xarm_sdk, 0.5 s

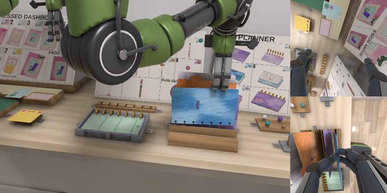R 441 -395 187, -1 -3 -100, -98 -19 2, 0, tips 0 -5 143, 12 6 146, -12 6 146. L 636 217 247, 0 -9 -100, 93 36 -3, 126, tips 0 75 145, 12 -74 147, -12 -74 147. Base. Camera -339 -434 434, 89 28 -35, 31 -95 3
right.set_servo_cartesian([441.1, -394.8, 187.2, 178.9, -1.7, -79.2])
right.set_gripper_position(0)
right.move_thumb(0.0, -5.5, 143.0)
right.move_index(11.5, 5.6, 145.9)
right.move_middle(-11.5, 5.7, 145.9)
left.set_servo_cartesian([635.8, 216.5, 246.7, -178.1, 4.7, 111.2])
left.set_gripper_position(850)
left.move_thumb(0.0, 75.2, 145.4)
left.move_index(11.5, -74.1, 146.5)
left.move_middle(-11.5, -74.1, 146.5)
base.move(0.0, 0.0, 0.0)

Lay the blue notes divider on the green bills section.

right.set_servo_cartesian([413.3, -289.4, 253.8, 158.9, -18.1, -43.4])
right.move_thumb(0.0, 18.6, 128.0)
right.move_index(11.5, -16.4, 132.9)
right.move_middle(-11.5, -17.3, 132.9)
left.set_servo_cartesian([635.4, 216.9, 246.9, -178.1, 4.7, 111.2])
base.move(0.2, 0.1, 0.0)
